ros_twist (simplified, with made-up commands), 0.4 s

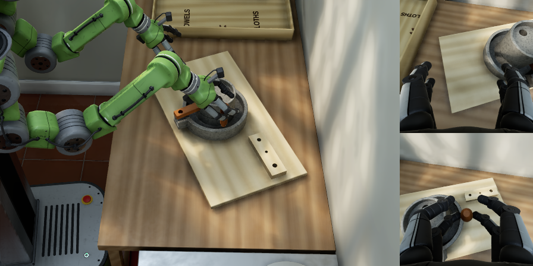R 655 -95 197, 71 5 -70, 8 -100 1, 42, tips 18 -29 147, 18 29 147, -18 19 147, -18 -18 147. L 532 198 147, 65 -1 -76, 0 -100 1, 126, tips 18 74 147, 18 -74 147, -18 -73 147, -18 73 147. Base. Camera 420 -1074 1333, 10 61 -78, 99 -12 3

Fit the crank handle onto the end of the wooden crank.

right_twist: {linear: {x: -0.169, y: 0.129, z: 0.030}, angular: {x: 0.00, y: -0.01, z: 0.35}}
right_gripper: {position: 0.042}
right_thumb: {thumb_x: 0.000, thumb_y: 0.000, thumb_z: 0.000}
right_index: {index_x: 0.000, index_y: 0.000, index_z: 0.000}
right_middle: {middle_x: 0.000, middle_y: 0.000, middle_z: 0.000}
right_ring: {ring_x: 0.000, ring_y: 0.000, ring_z: 0.000}
left_twist: {linear: {x: 0.001, y: 0.000, z: -0.001}, angular: {x: 0.00, y: 0.00, z: 0.00}}
left_gripper: {position: 0.126}
left_thumb: {thumb_x: 0.000, thumb_y: 0.000, thumb_z: 0.000}
left_index: {index_x: 0.000, index_y: 0.000, index_z: 0.000}
left_middle: {middle_x: 0.000, middle_y: 0.000, middle_z: 0.000}
left_ring: {ring_x: 0.000, ring_y: 0.000, ring_z: 0.000}
cmd_vel: {linear: {x: 0.000, y: 0.000}, angular: {z: 0.000}}
